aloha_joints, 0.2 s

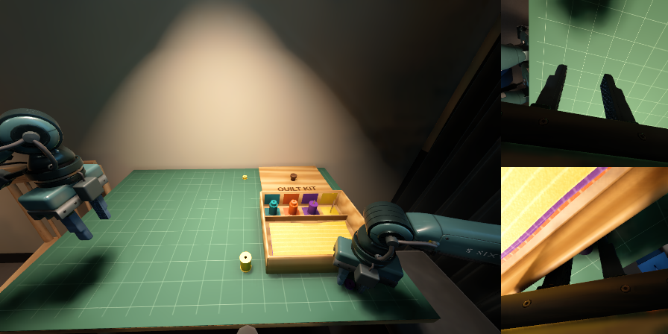R joints 81 68 -94 134 -102 83 91, 317 -246 813, 0 0 -100, -42 -91 0, 31. L joints 123 74 -110 117 -76 97 133, 373 335 966, -1 0 -100, 100 1 -1, 44. Torso joints 309. Base. Head -1 31. Camera 119 -1 1260, 86 -1 -52, -2 -100 0
[2.152, 1.284, -1.926, 2.041, -1.333, 1.690, 2.324, 0.40, 1.405, 1.192, -1.643, 2.338, -1.774, 1.456, 1.596, 0.28, 0.309, 0.000, 0.000, 0.000, -0.015, 0.542]

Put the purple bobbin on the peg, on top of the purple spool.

[2.152, 1.284, -1.926, 2.041, -1.333, 1.690, 2.324, 0.40, 1.405, 1.193, -1.642, 2.339, -1.774, 1.456, 1.596, 0.26, 0.309, 0.000, 0.000, 0.000, -0.015, 0.542]
